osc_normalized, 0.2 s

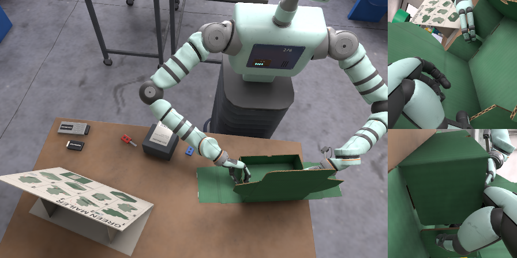R 487 -94 39, 64 31 -70, -8 94 34, 14, tips 13 26 105, 17 52 105, 4 53 105. L 507 110 81, 28 -22 -93, -23 93 -29, 25, tips 15 -13 90, 13 -65 92, 5 -37 62. Base. Camera 849 -314 1023, -52 2 -86, -3 100 4

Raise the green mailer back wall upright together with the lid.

[0.000, 0.000, 0.000, 0.000, 0.000, 0.000, 0.63, 0.000, 0.000, 0.000, 0.000, 0.000, 0.000, 0.000, 0.000, 0.000, 0.000, 0.000, 0.000, 0.000, 0.000, 0.000, 0.31, 0.000, 0.000, 0.000, 0.000, 0.000, 0.000, 0.000, 0.000, 0.000, 0.000, 0.000, 0.000]
